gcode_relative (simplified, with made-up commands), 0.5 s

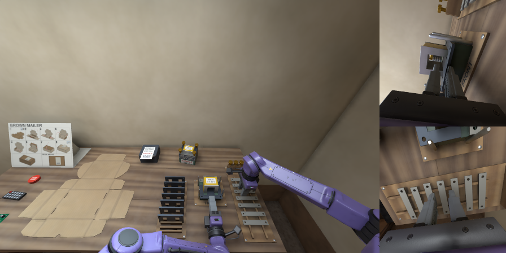R 458 -339 929, 1 0 -100, 99 -17 1, 27. L 451 -177 899, 98 -17 -5, -5 1 -100, 16. Base. Camera 137 -15 1565, 82 -13 -56, -16 -99 0

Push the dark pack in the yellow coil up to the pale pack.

T1 G91 G1 X-85.4 Y-29.0 Z-8.1
T2 G91 G1 X6.9 Y-0.7 Z-0.2 A0.0 B0.0 C0.0 S15.7
